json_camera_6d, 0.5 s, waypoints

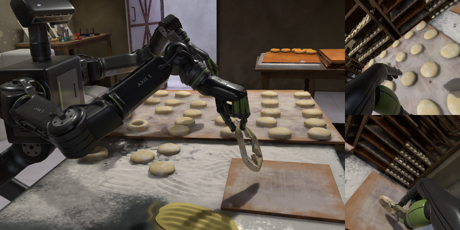R 161 26 849, 27 94 22, 90 -17 -40, 1, tips 14 34 124, 16 56 126, 6 44 68, -10 41 60, -21 40 55. L 99 -135 1299, 4 95 31, -99 0 11, 96, tips 15 12 123, 21 -106 124, 4 -106 125, -13 -107 122, -28 -104 102. Base. Camera 439, -4 -95 -31
{"right": {"position": [0.161, 0.026, 0.849], "rotation": [0.341, -0.303, 0.890, 0.901, -0.165, -0.401], "gripper": 0.001, "thumb": [0.014, 0.034, 0.124], "index": [0.016, 0.056, 0.126], "middle": [0.006, 0.044, 0.068], "ring": [-0.010, 0.041, 0.060], "little": [-0.021, 0.040, 0.055]}, "left": {"position": [0.099, -0.135, 1.299], "rotation": [-0.107, 0.310, -0.945, -0.994, 0.004, 0.114], "gripper": 0.096, "thumb": [0.015, 0.012, 0.123], "index": [0.021, -0.106, 0.124], "middle": [0.004, -0.106, 0.125], "ring": [-0.013, -0.107, 0.122], "little": [-0.028, -0.104, 0.102]}, "base": [0.000, 0.000, 0.000]}

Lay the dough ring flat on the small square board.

{"right": {"position": [0.316, 0.070, 0.730], "rotation": [0.385, -0.299, 0.873, 0.784, -0.393, -0.480], "gripper": 0.001, "thumb": [0.016, 0.040, 0.123], "index": [0.017, 0.049, 0.124], "middle": [0.006, 0.044, 0.068], "ring": [-0.010, 0.041, 0.061], "little": [-0.021, 0.040, 0.055]}, "left": {"position": [0.099, -0.135, 1.299], "rotation": [-0.107, 0.310, -0.945, -0.994, 0.004, 0.114], "gripper": 0.096, "thumb": [0.015, 0.012, 0.123], "index": [0.021, -0.106, 0.124], "middle": [0.004, -0.106, 0.125], "ring": [-0.013, -0.107, 0.122], "little": [-0.028, -0.104, 0.102]}, "base": [0.000, 0.000, 0.000]}
